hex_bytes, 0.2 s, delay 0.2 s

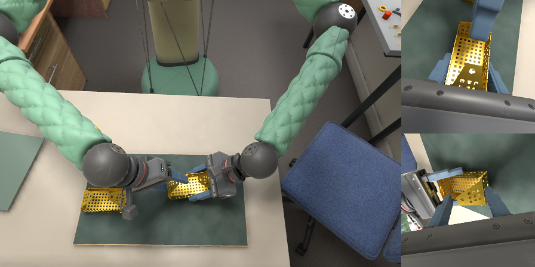R -55 640 202, 58 81 8, -80 59 -11, 60. L -5 683 210, -76 64 -11, -14 0 99, 58. Camera 723, 2 88 48, 100 -3 0

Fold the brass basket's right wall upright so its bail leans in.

8017E57A98007FF7FF73B7FC7FF7FC8018007FF7C8
